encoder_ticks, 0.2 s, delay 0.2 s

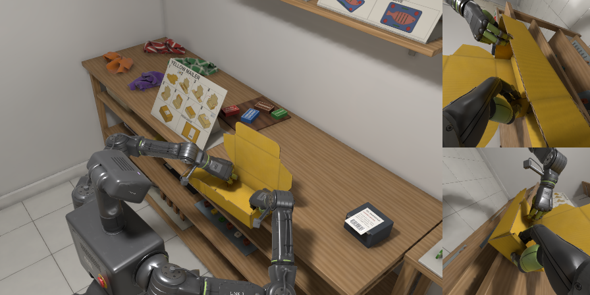R joints 68 40 -48 96 90 -76 -50, 528 -122 887, 34 6 -94, -2 100 6, 3, tips 15 42 121, 23 60 125, 6 61 124, -10 43 56, -22 42 51. L joints 86 44 -81 107 60 -51 -15, 568 103 882, 61 16 -78, -27 96 -2, 0, tips 17 -44 121, 25 -58 125, 4 -55 123, -10 -43 56, -22 -42 51. Torso joints 265. Base. Camera -303 -823 2022, 53 59 -61, 74 -67 0
2817,2505,1500,3140,3071,1189,1482,3,15,42,121,23,60,125,6,61,124,-10,43,56,-22,42,51,3026,2551,1123,3271,2734,1463,1872,0,17,-44,121,25,-58,125,4,-55,123,-10,-43,56,-22,-42,51,265,0,0,2048

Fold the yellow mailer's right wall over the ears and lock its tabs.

2818,2506,1501,3142,3072,1188,1483,0,16,42,122,23,57,124,6,59,123,-10,43,55,-22,42,50,3026,2549,1122,3268,2735,1460,1871,5,17,-40,121,25,-62,125,3,-58,123,-10,-43,56,-21,-41,52,265,0,0,2048
